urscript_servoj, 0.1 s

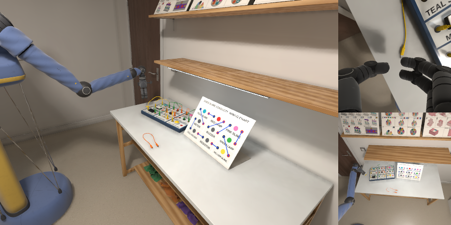R joints 37 10 6 65 16 -100 108, 946 -467 90, 5 -4 -100, -71 -71 -1, 21, tips 0 -22 158, 15 21 160, -15 21 160. Torso joints 892. Base. Camera -237 -1594 691, 74 52 -42, 58 -81 1
servoj([0.6422, 0.1778, 0.1070, 1.1401, 0.2804, -1.7456, 1.8910])
rq_move(220)
set_thumb([0.000, -0.022, 0.158])
set_index([0.015, 0.021, 0.160])
set_middle([-0.015, 0.021, 0.160])
set_torso([0.892])
set_base([0.000, 0.000, 0.0000])

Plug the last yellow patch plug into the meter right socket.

servoj([0.6703, 0.1716, 0.1217, 1.0894, 0.2519, -1.7741, 1.8538])
